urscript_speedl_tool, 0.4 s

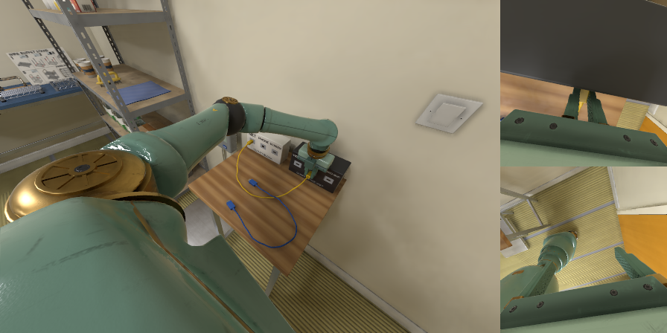R 419 194 -231, 0 100 0, 65 0 -76, 110. L 238 485 453, 8 99 10, 75 0 -66, 15. Base. Head 49 45. Camera 554, 0 70 71, 100 0 0

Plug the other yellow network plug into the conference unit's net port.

speedl(in_tool([0.000, 0.000, 0.000, 0.00, 0.00, 0.00]), a=5) # right
rq_move(0) # right
speedl(in_tool([0.024, 0.000, 0.004, 0.00, 0.00, 0.00]), a=5) # left
rq_move(255) # left
set_base([-0.001, 0.000, 0.001])
set_head([0.00, 0.00])
